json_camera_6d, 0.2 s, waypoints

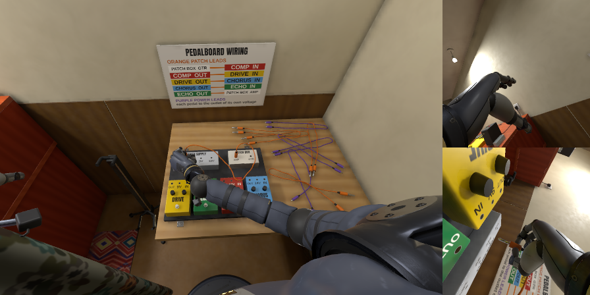R -143 24 789, 12 -49 86, -99 -12 6, 2, tips 18 34 106, 18 57 108, 7 46 62, -10 43 55, -22 42 50. L -448 9 396, -34 -30 89, 20 90 38, 96, tips 15 12 123, 21 -106 124, 4 -106 125, -13 -107 122, -28 -104 102. Base. Head -23 51. Camera 748, 0 -63 -77
{"right": {"position": [-0.143, 0.024, 0.789], "rotation": [-0.076, 0.861, 0.502, -0.990, -0.123, 0.062], "gripper": 0.002, "thumb": [0.018, 0.034, 0.106], "index": [0.018, 0.057, 0.108], "middle": [0.007, 0.046, 0.062], "ring": [-0.010, 0.043, 0.055], "little": [-0.022, 0.042, 0.050]}, "left": {"position": [-0.448, 0.009, 0.396], "rotation": [0.919, -0.305, 0.247, 0.197, 0.903, 0.381], "gripper": 0.096, "thumb": [0.015, 0.012, 0.123], "index": [0.021, -0.106, 0.124], "middle": [0.004, -0.106, 0.125], "ring": [-0.013, -0.107, 0.122], "little": [-0.028, -0.104, 0.102]}, "base": [0.000, 0.000, 0.000], "head": [-0.406, 0.885]}

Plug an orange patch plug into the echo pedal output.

{"right": {"position": [-0.150, -0.002, 0.812], "rotation": [-0.077, 0.861, 0.503, -0.990, -0.124, 0.062], "gripper": 0.000, "thumb": [0.019, 0.042, 0.102], "index": [0.020, 0.046, 0.102], "middle": [0.007, 0.045, 0.062], "ring": [-0.010, 0.043, 0.055], "little": [-0.022, 0.042, 0.051]}, "left": {"position": [-0.448, 0.009, 0.396], "rotation": [0.920, -0.305, 0.248, 0.197, 0.903, 0.381], "gripper": 0.096, "thumb": [0.015, 0.012, 0.123], "index": [0.021, -0.106, 0.124], "middle": [0.004, -0.106, 0.125], "ring": [-0.013, -0.107, 0.122], "little": [-0.028, -0.104, 0.102]}, "base": [0.000, 0.000, 0.000], "head": [-0.406, 0.885]}
